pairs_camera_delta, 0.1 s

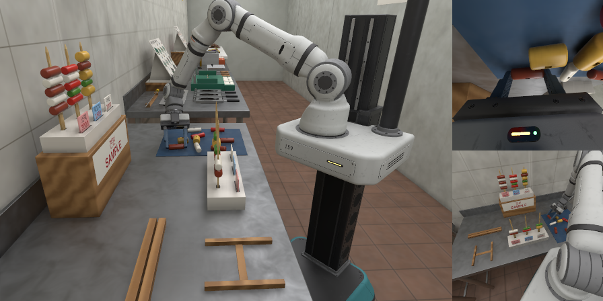R -191 -21 1140, 10 96 -28, 98 -5 18, 59. Base. Camera 451, 1 -92 -39

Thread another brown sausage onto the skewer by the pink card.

position x=+1 y=-11 z=-5 rotation rx=+0.1 ry=+0.0 rz=+0.0 grip=-6 | base forward=+0 left=+0 turn_left=+0.0
